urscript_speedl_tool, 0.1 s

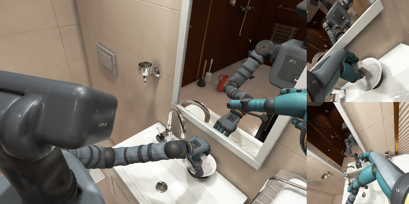R 189 190 262, -34 46 82, 94 7 35, 96, tips 15 -12 123, 21 106 124, 4 106 125, -13 107 122, -28 104 102. L 219 675 513, 24 94 23, -79 32 -52, 27, tips 16 -24 125, 21 -66 125, 4 -66 125, -12 -66 122, -28 -62 109. Camera 1627, 2 60 80, 100 -3 0

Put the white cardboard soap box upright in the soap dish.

speedl(in_tool([0.000, 0.000, 0.000, 0.00, 0.00, 0.00]), a=5) # right
rq_move(0) # right
set_thumb([0.000, 0.000, 0.000]) # right
set_index([0.000, 0.000, 0.000]) # right
set_middle([0.000, 0.000, 0.000]) # right
set_ring([0.000, 0.000, 0.000]) # right
set_little([0.000, 0.000, 0.000]) # right
speedl(in_tool([0.011, -0.005, 0.075, -0.26, 0.02, 0.01]), a=5) # left
rq_move(223) # left
set_thumb([0.000, 0.000, 0.000]) # left
set_index([0.000, 0.000, 0.000]) # left
set_middle([0.000, 0.000, 0.000]) # left
set_ring([0.000, 0.000, 0.000]) # left
set_little([0.000, 0.000, 0.000]) # left
